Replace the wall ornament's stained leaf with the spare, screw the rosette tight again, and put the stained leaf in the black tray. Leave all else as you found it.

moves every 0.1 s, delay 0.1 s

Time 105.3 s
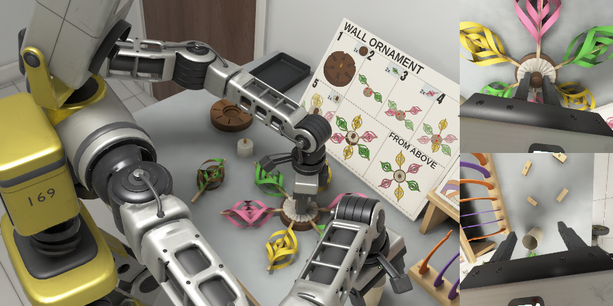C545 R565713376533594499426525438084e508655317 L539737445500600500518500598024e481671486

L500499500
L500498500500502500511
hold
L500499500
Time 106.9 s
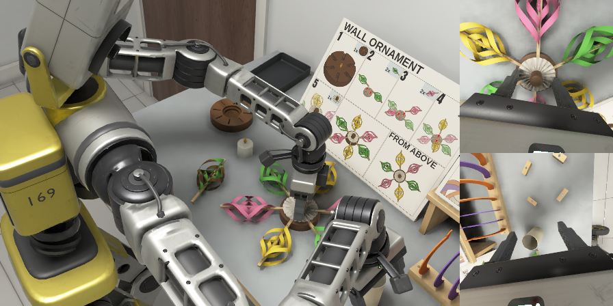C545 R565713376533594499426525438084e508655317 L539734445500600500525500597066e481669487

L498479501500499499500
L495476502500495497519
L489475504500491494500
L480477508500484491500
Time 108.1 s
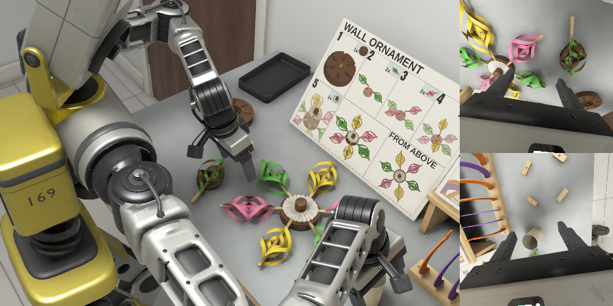C545 R565713376533594499426525438084e508655317 L499719460524596515433506574085e465666521

L462515516510473498500e506496494
L471514512509480498500e510489489
L481511508507487499500e510487489
L490507505505492500500e508490491
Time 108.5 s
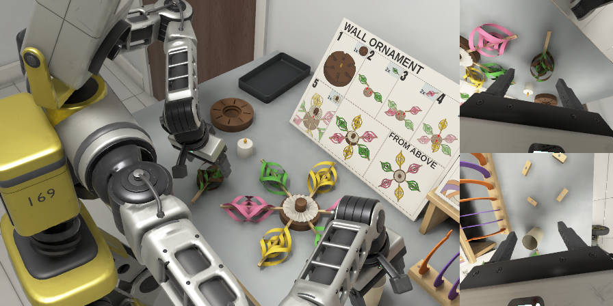C545 R565713376533594499425525438084e508655316 L487725466520592533414501550085e468662518

L496502502
hold
L500500500
hold
L501502501
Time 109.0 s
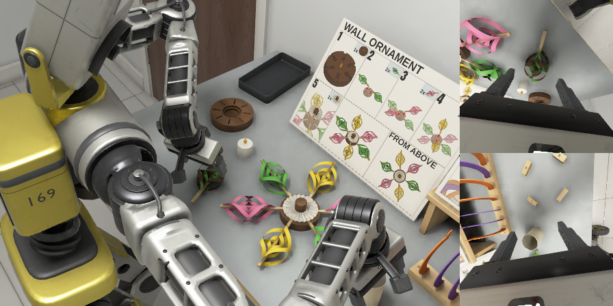C545 R565713376533594499426525438084e508655317 L486726466519591536412500548085e469661517

L501506502
L501511504
L503517506
L504521507500500499500
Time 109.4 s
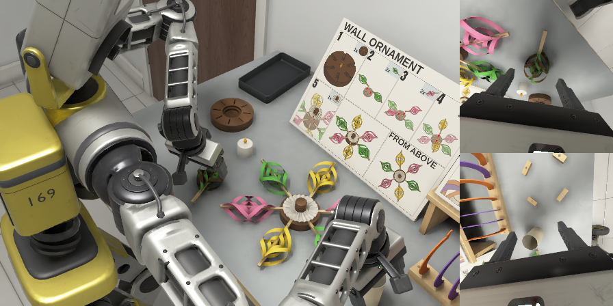C545 R565713376533594499426525438084e508655316 L486729467519591536412500548085e468663518

L504524509
L504522509500500500492
L504518507
L503513505
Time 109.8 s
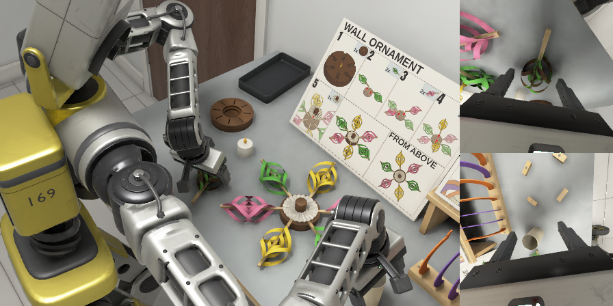C545 R565713376533594499426525438084e508655317 L488739471519591536412500547077e467667519

L502508503
L501503501
L500501500
hold
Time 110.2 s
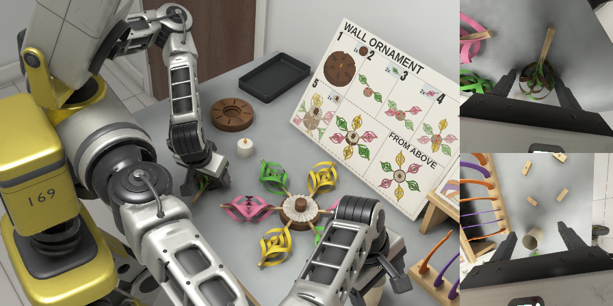C545 R565713376533594499426525438084e508655316 L489742472519591536412500548077e466668520

L500500500
hold
L500500500500500500495
hold
L500500500500500500495
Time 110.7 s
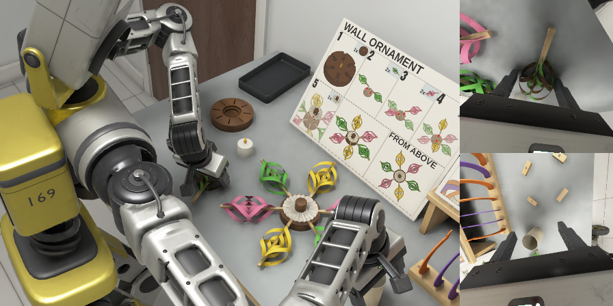C545 R565713376533594499426525438084e508655316 L489742472519591536412500548072e466668520

hold
L500500500500500500495
hold
L500500500500500500495
